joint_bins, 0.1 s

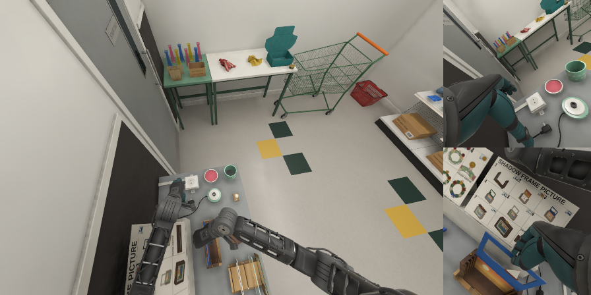R joints 0 18 -54 107 43 -69 -48, 209 68 274, -11 3 -99, -17 98 5, 0, tips 15 39 124, 21 53 125, 4 53 124, -12 48 122. L joints -10 11 -21 113 -9 -66 26, 437 144 302, 0 0 -100, -100 0 0, 96, tips 15 12 123, 21 -106 124, 4 -106 125, -13 -107 122. Torso joints 768. Base. Camera 226 -12 1066, 50 -9 -86, -19 -98 0

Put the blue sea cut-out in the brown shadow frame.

128 128 128 128 128 128 128 0 128 128 128 128 128 128 128 128 128 128 128 128 128 128 128 128 128 128 128 255 128 128 128 128 128 128 128 128 128 128 128 128 128 128 128 128
